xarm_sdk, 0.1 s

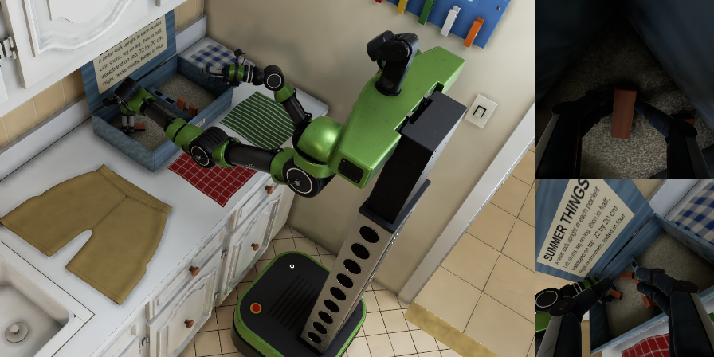R 658 -60 223, 86 16 -48, -22 -74 -64, 32, tips 0 -25 146, 12 24 147, -12 24 146. L 813 179 26, 3 4 -100, 70 -71 -1, 26, tips 0 21 145, 12 -22 146, -12 -22 146. Base. Camera -259 1169 1539, 28 -58 -77, -79 -59 15
right.set_servo_cartesian([658.3, -60.4, 223.0, -126.6, -36.9, -55.2])
right.set_gripper_position(214)
right.move_thumb(0.0, -25.1, 145.6)
right.move_index(11.5, 23.6, 146.8)
right.move_middle(-11.5, 23.8, 146.4)
left.set_servo_cartesian([813.3, 178.5, 25.9, -179.2, -2.8, 44.6])
left.set_gripper_position(172)
left.move_thumb(0.0, 20.6, 144.6)
left.move_index(11.5, -22.0, 146.3)
left.move_middle(-11.5, -22.1, 146.2)
base.move(0.0, 0.0, 0.0)

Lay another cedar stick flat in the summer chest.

right.set_servo_cartesian([658.2, -60.3, 222.7, -126.6, -36.9, -55.2])
right.set_gripper_position(216)
right.move_thumb(0.0, -25.6, 145.1)
right.move_index(11.5, 22.9, 146.8)
right.move_middle(-11.5, 23.2, 147.2)
left.set_gripper_position(71)
left.move_thumb(0.0, 9.6, 140.7)
left.move_index(11.5, -11.2, 143.4)
left.move_middle(-11.5, -13.5, 143.9)
